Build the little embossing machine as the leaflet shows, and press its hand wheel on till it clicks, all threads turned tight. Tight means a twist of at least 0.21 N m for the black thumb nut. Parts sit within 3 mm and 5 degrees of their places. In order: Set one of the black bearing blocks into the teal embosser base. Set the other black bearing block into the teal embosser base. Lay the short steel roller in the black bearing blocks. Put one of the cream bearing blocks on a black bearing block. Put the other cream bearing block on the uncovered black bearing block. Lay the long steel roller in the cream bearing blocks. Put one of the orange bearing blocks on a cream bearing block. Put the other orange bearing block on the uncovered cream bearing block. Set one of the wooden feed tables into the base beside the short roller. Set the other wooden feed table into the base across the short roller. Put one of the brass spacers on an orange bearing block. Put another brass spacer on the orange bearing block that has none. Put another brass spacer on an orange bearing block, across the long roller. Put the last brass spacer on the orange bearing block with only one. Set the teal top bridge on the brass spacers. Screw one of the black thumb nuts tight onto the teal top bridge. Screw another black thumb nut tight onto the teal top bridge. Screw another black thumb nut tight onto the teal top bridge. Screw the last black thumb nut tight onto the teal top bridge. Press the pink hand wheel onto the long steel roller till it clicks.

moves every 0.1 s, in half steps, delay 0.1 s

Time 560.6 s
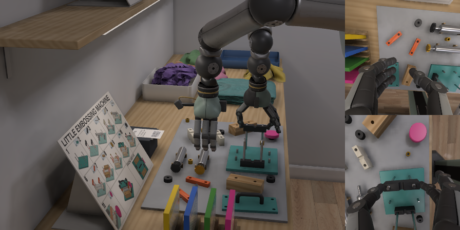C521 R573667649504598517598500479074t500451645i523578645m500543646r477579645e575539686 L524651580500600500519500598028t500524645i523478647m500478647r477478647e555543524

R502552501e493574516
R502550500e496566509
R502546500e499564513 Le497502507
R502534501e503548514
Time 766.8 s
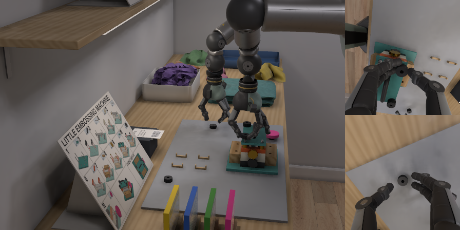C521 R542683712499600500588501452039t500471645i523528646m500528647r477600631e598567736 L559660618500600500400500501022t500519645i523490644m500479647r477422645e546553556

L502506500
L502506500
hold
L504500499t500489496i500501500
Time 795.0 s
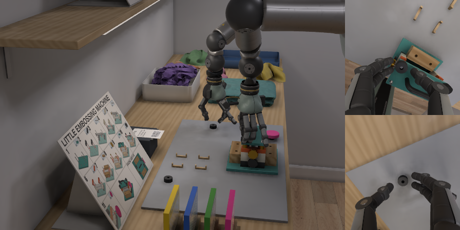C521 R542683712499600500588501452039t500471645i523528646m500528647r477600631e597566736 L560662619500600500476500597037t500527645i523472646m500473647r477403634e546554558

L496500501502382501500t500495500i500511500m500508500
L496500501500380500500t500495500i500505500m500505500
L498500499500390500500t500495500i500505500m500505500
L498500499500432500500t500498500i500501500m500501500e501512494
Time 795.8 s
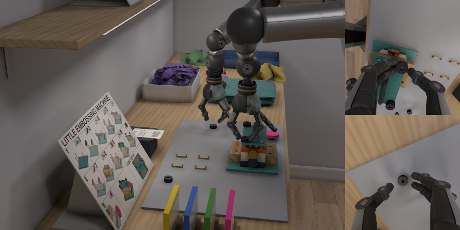C521 R542683712499600500588501452039t500471645i523528646m500528647r477600631e597566735 L558663619500600500400500500023t500520644i523483646m500479647r477398630e546561555

Lt500492497i500505498m500508497r500506505
Lt500487495i500509497m500513496r500506504
Lt500484493i500511496m500515495r500505504
L503498497500506500500t500483493i500511496m500516495r500504503
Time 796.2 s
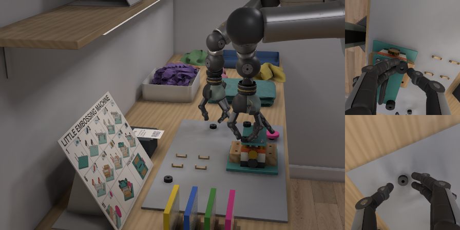C521 R542683712499600500588501452039t500471645i523528646m500528647r477600631e597566735 L558663619500600500400500501020t500518644i523486645m500480646r477406637e546561555

L503498497500536500500t500482492i500511496m500517494r500505503
L506498499500570500500r500503502
L508498498500584500500e498480511
L505498497500584500500t500481492i500511496m500518494r500502501
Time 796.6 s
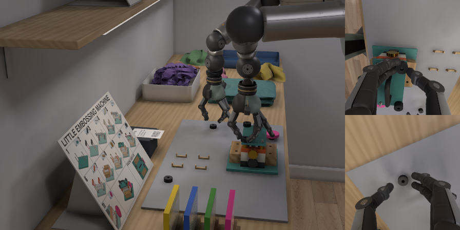C521 R542683712499600500588501452039t500471645i523528646m500528647r477600631e597565735 L559663619501600500404501527019t500518644i523487645m500481646r477412641e546560556

L505498497500580500500t500479490i500513495m500520492r500502501
L505498497500576500500t500476488i500515493m500523491
L505498495500572500500t500482492i500511496m500519493r500503502
L505498495500568502500t500483493i500510496m500518494
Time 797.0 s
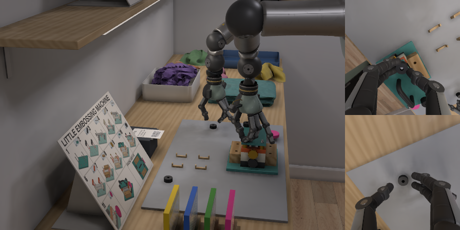C521 R542683712499600500588501452039t500471645i523528646m500528647r477600631e597566736 L560663619501600500437501577019t500517644i523488645m500480646r477414642e546556557

L505498495500562502500e501482506
L503498495500558500500r500500499
L503498495500556500500
L503498495500552500500r500499499
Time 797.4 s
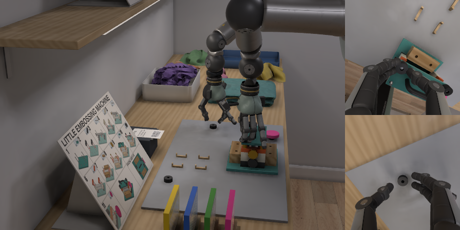C521 R542683712500600500588501452039t500471645i523528646m500528647r477600631e598567736 L560663619500600500480500598019t500517644i523488645m500481646r477417643e546553558

L503498495500550500500r500504502
L503498495500550500500t500481492i500511496m500519493r500505503
L501498496500548500500t500479490i500513494m500521492r500504502
L501498496500548500500t500476488i500516493m500523491r500502501
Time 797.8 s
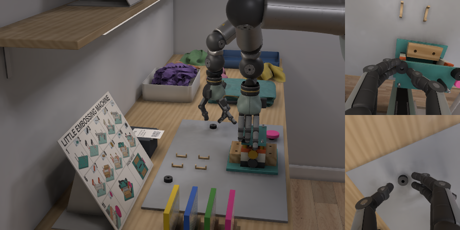C521 R542683712499600500588501452039t500471645i523528646m500528647r477600631e598567736 L560663618500600500518500598019t500518644i523487645m500481646r477419644e547551559

L501498496500546500500t500475487i500517492m500524490
L501498496500548500500t500474487i500518492r500501500e500484508
L500498498500548500500
L500500498500548500500
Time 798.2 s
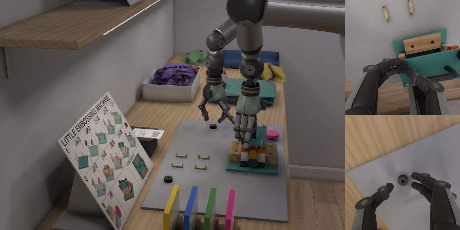C521 R542683712500600500588501452039t500471645i523528646m500528647r477600631e598566736 L561663617501600499552500586017t500517644i523487645m500482646r477421645e547548560

L500498498500548502500
L500498498500546500500
L500498500500534500500
L500498500502522500500
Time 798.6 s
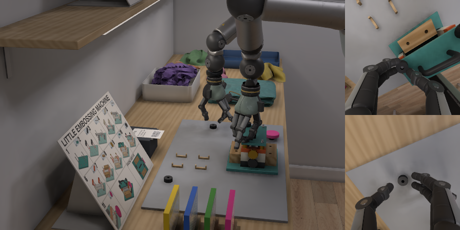C521 R542683712499600500588501452039t500471645i523528646m500528647r477600631e597566735 L560663616500600499578500563016t500516644i523487645m500482646r477422645e547546561

L500498502502518500500i500520491r500501500
L500498502500518500500
L500498502500518500500
L502498500500498500500
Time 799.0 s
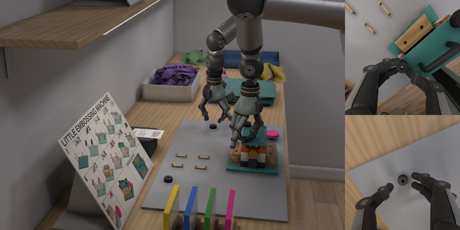C521 R542683712499600500588501452039t500471645i523528646m500528647r477600631e597566736 L560663616500600499586500551016t500516644i523486645m500483646r477422645e547545561

hold
hold
hold
hold
L502498500500520500500
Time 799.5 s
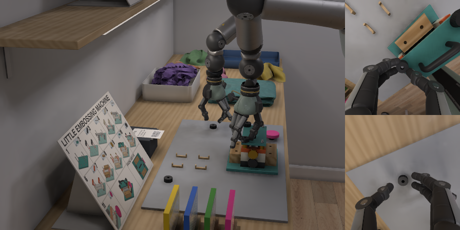C521 R542683712499600500588501452039t500471645i523528646m500528647r477600631e597566736 L560663616500600499586500552016t500516644i523487645m500483646r477423645e547545561

L500500498500534500500
L500498500500524500500
L502498500500510500500
hold
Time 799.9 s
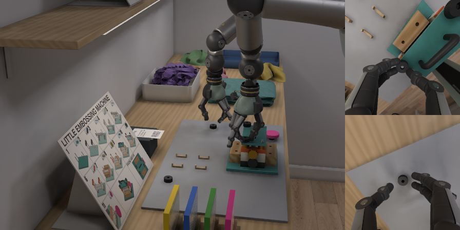C521 R542683712499600500588501452039t500471645i523528646m500528647r477600631e597566736 L560663616500600499592500538016t500517644i523486646m500483646r477423645e547544561

hold
R501504498 Lt500487495i500511496m500511496
R503512495 Lt500499500i500501500m500501500
R503520495 Lt500501500i500499500m500499500
